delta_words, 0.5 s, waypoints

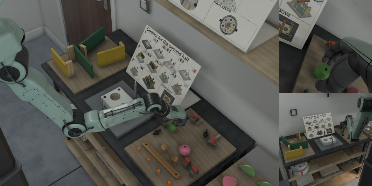R 159 1365 1079, 0 100 0, 92 1 39, 54, tips 19 20 149, 31 92 150, 8 93 150, -13 48 80. Camera 1434, 0 73 69, 100 0 0

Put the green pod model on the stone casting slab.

R right 0 tipaway 0 close 12t500507500i500495500m500495500r500500500
